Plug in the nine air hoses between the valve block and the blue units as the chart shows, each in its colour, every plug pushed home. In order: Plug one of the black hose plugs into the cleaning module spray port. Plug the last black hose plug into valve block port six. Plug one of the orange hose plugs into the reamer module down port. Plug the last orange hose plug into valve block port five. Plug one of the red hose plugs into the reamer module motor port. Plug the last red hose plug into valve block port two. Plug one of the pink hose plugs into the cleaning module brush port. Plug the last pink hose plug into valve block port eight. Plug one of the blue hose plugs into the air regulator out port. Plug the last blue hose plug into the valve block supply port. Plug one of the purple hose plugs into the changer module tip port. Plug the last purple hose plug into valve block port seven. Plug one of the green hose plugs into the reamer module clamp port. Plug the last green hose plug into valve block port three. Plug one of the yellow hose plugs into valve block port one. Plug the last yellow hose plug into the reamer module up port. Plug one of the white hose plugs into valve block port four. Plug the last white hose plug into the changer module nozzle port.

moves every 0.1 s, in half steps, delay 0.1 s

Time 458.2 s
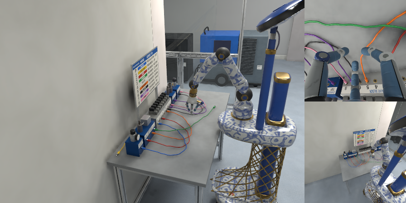C527 R569755697497599514403501477034t500475647i521512647m478512647e614630661

R585502570493534498500
R587504569494536499500
R587502569494536499500
R588502570494536499500
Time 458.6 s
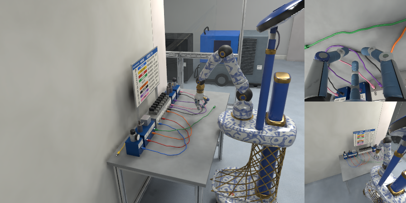C527 R588756712500600509400500502034t500475647i521512647m478512647e620629669

R585502570494534499500
R585504570494534499500
R587506569496534501500
R587510569496536501500
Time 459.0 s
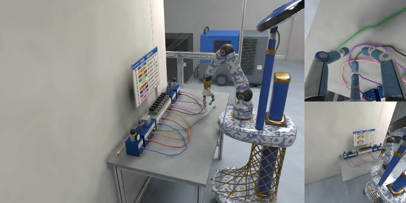C527 R606757726501600504404500527034t500475647i521512647m478512647e626630678

R586516567496536501500
R578524560496532501500e509524552
R569534552497530503500
R543540534498524501500
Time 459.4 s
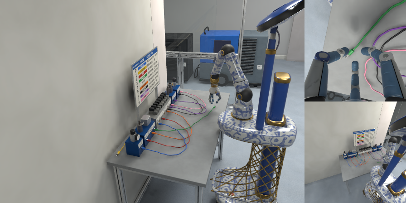C527 R623762739500600500413500550034t500475647i521512647m478512647e629635690

R520538515500516500500
R503522503500508500500
hold
R500500500
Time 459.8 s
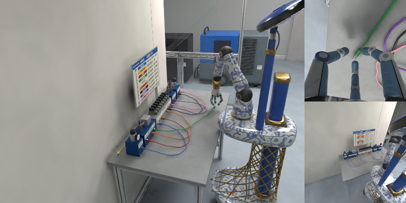C527 R626767741500600499417500556034t500475647i521512647m478512647e629639695

hold
R497504503
R487522516500498500500
R480540529
R483544524500498500500
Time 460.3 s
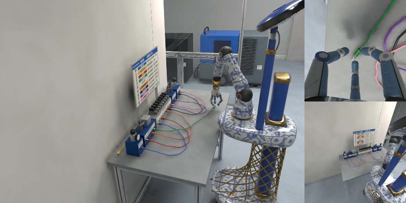C527 R624770743500600499417500556034t500475647i521512647m478512647e627643699

R492536509
R497524500
R500516500
hold
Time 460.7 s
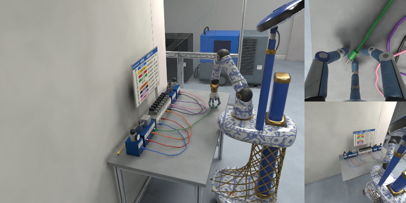C527 R622777746500600499417500555033t500475647i521512647m478512647e625647702

hold
R502504499500500500500t500503500i498499500m502499500
Rt500506500i496498500m504498500
hold
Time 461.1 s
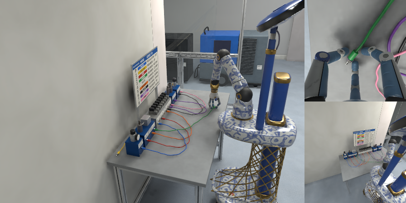C527 R622777746500600500416500555030t500477647i520512647m480512646e626646702

Rt500506500i496497500m504498500
Rt500506500i496497500m504498500
Rt500506500i496497500m504498500
Rt500500499i496498500m499500500
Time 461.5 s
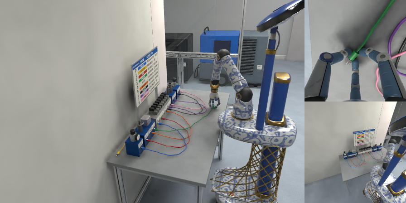C527 R623777745500600500417500555021t500483647i516509647m483510647e625646702

Ri495497500
Rt500509496i491495495m509494496
Rt500522490i477487485m524486486
Rt500532481i467481471m535480472
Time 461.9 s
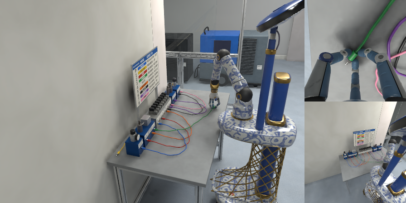C527 R622778745500600500416500555013t500484646i511509646m489508644e626647702

Rt500532479i467479469m531480471
Ri470479471m525480476
hold
hold
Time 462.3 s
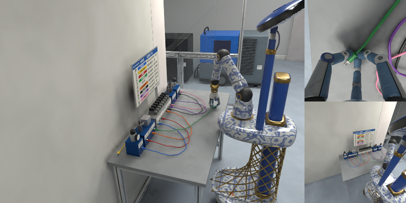C527 R622778745500600500417500555008t500485646i508509644m497509642e625647702

hold
hold
R493476504500492500500
R482450507500484500500
R471432506500474500500t500526484i475482479m518483483
